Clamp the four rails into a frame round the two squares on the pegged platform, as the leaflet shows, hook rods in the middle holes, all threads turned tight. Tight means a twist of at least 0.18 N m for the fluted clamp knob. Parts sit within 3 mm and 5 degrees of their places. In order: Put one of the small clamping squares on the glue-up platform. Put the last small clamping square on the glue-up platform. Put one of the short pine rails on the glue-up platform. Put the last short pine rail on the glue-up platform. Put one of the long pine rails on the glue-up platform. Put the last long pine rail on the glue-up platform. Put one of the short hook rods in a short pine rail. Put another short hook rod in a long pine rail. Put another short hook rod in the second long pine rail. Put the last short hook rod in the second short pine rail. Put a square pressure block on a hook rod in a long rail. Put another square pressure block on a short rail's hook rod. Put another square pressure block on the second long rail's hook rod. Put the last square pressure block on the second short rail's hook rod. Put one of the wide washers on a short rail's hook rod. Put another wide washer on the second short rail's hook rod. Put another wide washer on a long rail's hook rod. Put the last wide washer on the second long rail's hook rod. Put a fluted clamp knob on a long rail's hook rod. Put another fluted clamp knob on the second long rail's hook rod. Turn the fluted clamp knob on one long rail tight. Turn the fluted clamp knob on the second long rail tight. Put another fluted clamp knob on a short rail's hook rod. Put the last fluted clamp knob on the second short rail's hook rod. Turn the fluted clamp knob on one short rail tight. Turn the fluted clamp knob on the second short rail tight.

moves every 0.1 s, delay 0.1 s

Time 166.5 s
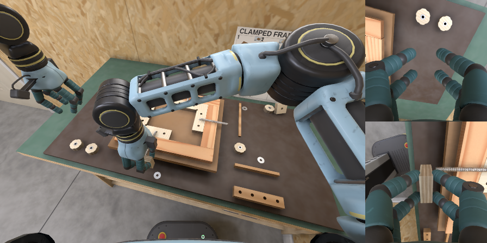C552 R471599295501600500523500597013t519486630i519514630m481515630r481486630e545529300 L412579328500600500400500499027t519521631i519479631m481479631r481521631e378534260 E500552

hold
hold
R501499500
hold
hold
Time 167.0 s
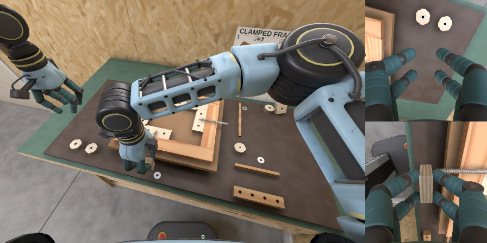C552 R471600295500600500523500597013t519486630i519514630m481515630r481486630e545529300 L412579328500600500400500499027t519521631i519479631m481479631r481521631e378534261 E500552

R499500500
R498502500
R497503501500501501500
R496503501
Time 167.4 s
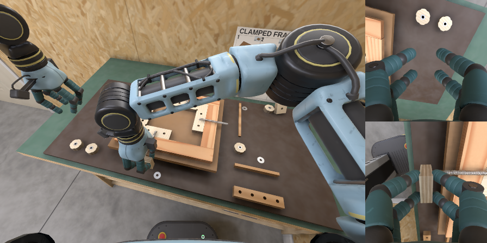C552 R470601295500600500523500597013t519486630i519514630m481515630r481486630e545530300 L412579328500600500400500499027t519521631i519479631m481479631r481521631e378534261 E500552

R496503501
R496503501501501500500
R496503501
R497502502
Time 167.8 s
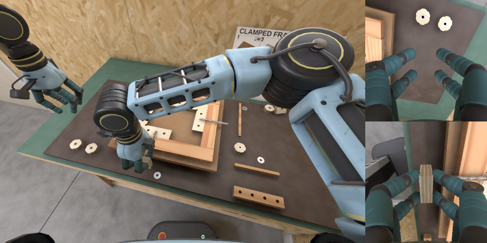C552 R468602296500600500524500597013t519486630i519514630m481515630r481486630e543531300 L412579328500600500400500499027t519521631i519479631m481479631r481521631e378534261 E500552

R498502503500501501500
R500501504
R502500505
R503499505
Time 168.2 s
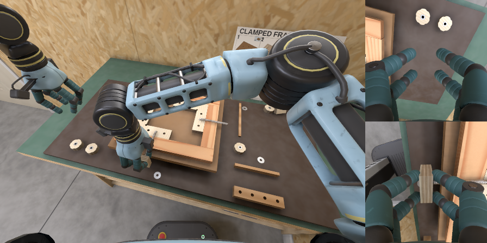C552 R467603297499600500525500597013t519486630i519514630m481515630r481486630e543531300 L412579328500600500400500499027t519521631i519479631m481479631r481521631e378534261 E500552

R503499505
R503499505
R503499505
R503499505500499500500
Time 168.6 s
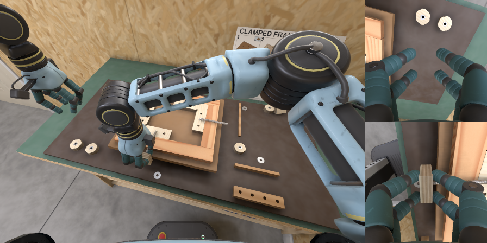C552 R468603299499600500525500597013t519486630i519514630m481515630r481486630e543532300 L412579328500600500400500499027t519521631i519479631m481479631r481521631e378534261 E500552

R503499505
R503499506
R503499506
R503499505
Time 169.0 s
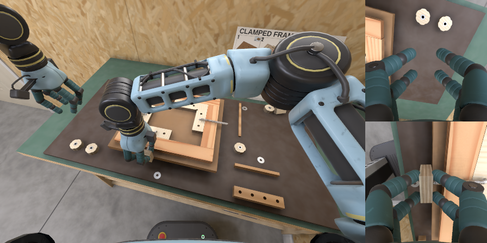C552 R469603302499600500524500597013t519486630i519514630m481515630r481486630e544532301 L412579328500600500400500499027t519521631i519479631m481479631r481521631e378534261 E500552

R503499505
R503499505500499500500
R503500505
R503500505
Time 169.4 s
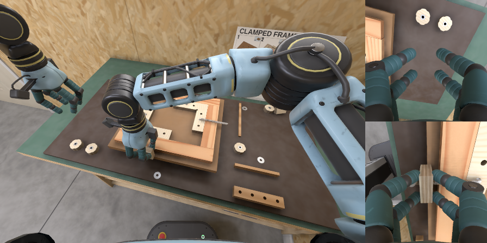C552 R469603304499600500524501597013t519486630i519514630m481515630r481486630e545532301 L412579328500600500400500499027t519521631i519479631m481479631r481521631e378534260 E500552

R503500505
R503500505
R503500504
R502500503
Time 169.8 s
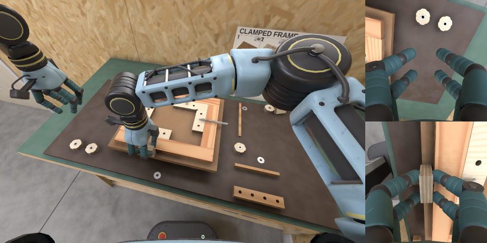C552 R470603306499600500524501597013t519486630i519514630m481515630r481486630e545533301 L412579328500600500400500499027t519521631i519479631m481479631r481521631e378534260 E500552

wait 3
Rt500507497i500486494m500486494r500513495
Rt500502499i500495498m500495498r500504498
Rt500499500i500501500m500501500r500499500
Rt500497500i500503500m500503500r500497500
